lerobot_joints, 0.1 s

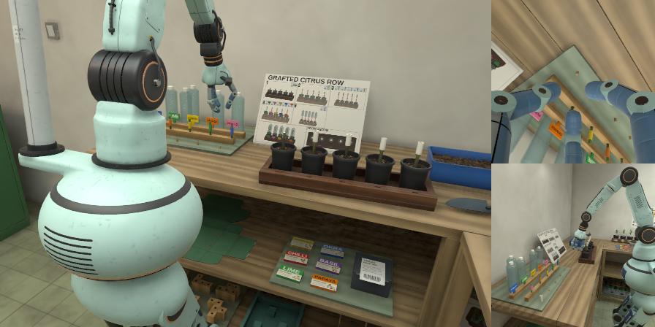R joints -3 14 123 -8 23 -102, 453 13 200, 26 -3 -97, -35 93 -13, 29, tips 0 -23 146, 20 11 147, -20 11 147. Torso joints 306. Base. Camera -594 -481 474, 86 33 -39, 36 -93 2
{"j1.pos": -3.1, "j2.pos": 14.2, "j3.pos": 122.7, "j4.pos": -7.8, "j5.pos": 23.0, "j6.pos": -101.8, "grip.pos": 21, "thumb_x.pos": 0.0, "thumb_y.pos": -22.7, "thumb_z.pos": 146.5, "index_x.pos": 19.8, "index_y.pos": 11.0, "index_z.pos": 146.6, "middle_x.pos": -19.6, "middle_y.pos": 11.5, "middle_z.pos": 147.0, "t1.pos": 305.8, "forward.pos": 0.0, "left.pos": 0.0, "turn_left.pos": 0.0}

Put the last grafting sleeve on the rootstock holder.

{"j1.pos": -9.4, "j2.pos": 16.4, "j3.pos": 121.3, "j4.pos": -9.1, "j5.pos": 22.0, "j6.pos": -99.9, "grip.pos": 20, "thumb_x.pos": 0.0, "thumb_y.pos": -22.9, "thumb_z.pos": 146.5, "index_x.pos": 19.9, "index_y.pos": 11.0, "index_z.pos": 146.6, "middle_x.pos": -19.6, "middle_y.pos": 11.6, "middle_z.pos": 146.9, "t1.pos": 305.8, "forward.pos": 0.0, "left.pos": -0.1, "turn_left.pos": 0.0}
